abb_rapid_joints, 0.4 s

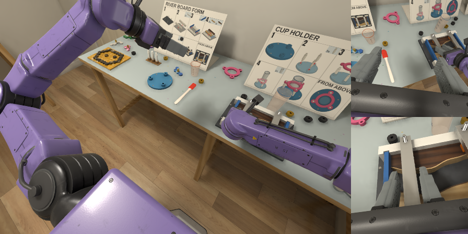R joints 94 11 73 94 8 89 74, 611 32 56, 83 -2 -55, -3 -100 0, 36. L joints 124 89 90 119 82 75 -15, 503 313 320, 72 -40 -57, -48 -88 0, 94. Torso joints 686. Base. Head 34 52. Camera 112 43 546, 51 35 -78, 56 -83 0
T_ROB_R: MoveAbsJ [94.4,11.4,72.9,93.6,8.4,89.4,74.0], vmax, fine, tool0;
T_ROB_R: g_MoveTo 36.0;
T_ROB_L: MoveAbsJ [123.6,89.2,89.8,118.9,82.0,74.8,-15.4], vmax, fine, tool0;
T_ROB_L: g_MoveTo 94.0;
Set_torso [686.4];
Set_base [0.0,0.0,0.0];
Set_head [34.4,51.5];

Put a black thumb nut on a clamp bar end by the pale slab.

T_ROB_R: MoveAbsJ [95.5,11.6,73.6,94.0,9.4,89.9,73.0], vmax, fine, tool0;
T_ROB_R: g_MoveTo 36.3;
Set_base [-0.1,0.0,0.0];
